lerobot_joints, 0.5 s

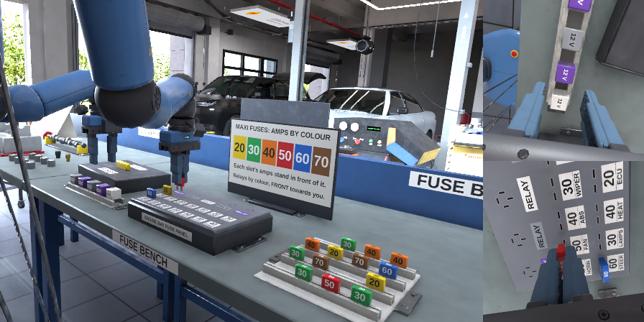R joints -37 16 84 0 -101 -55, 444 59 964, 0 -1 -100, -100 -3 0, 8. L joints 17 -8 117 0 -109 -106, 365 306 984, 0 0 -100, 100 3 0, 44. Torso joints 840. Base. Camera -115 -655 1176, 73 66 -18, 68 -73 5
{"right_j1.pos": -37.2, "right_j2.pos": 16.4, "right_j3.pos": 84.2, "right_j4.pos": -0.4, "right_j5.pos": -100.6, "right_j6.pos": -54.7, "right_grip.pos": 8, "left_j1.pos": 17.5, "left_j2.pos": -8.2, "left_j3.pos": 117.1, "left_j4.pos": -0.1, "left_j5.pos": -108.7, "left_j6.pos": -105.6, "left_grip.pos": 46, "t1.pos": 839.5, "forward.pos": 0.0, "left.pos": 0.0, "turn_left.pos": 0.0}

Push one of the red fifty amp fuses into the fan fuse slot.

{"right_j1.pos": -37.8, "right_j2.pos": 16.5, "right_j3.pos": 81.6, "right_j4.pos": -0.2, "right_j5.pos": -98.0, "right_j6.pos": -53.9, "right_grip.pos": 0, "left_j1.pos": 17.6, "left_j2.pos": -8.1, "left_j3.pos": 117.0, "left_j4.pos": 0.0, "left_j5.pos": -108.7, "left_j6.pos": -105.7, "left_grip.pos": 46, "t1.pos": 839.5, "forward.pos": 0.2, "left.pos": 0.2, "turn_left.pos": 0.0}
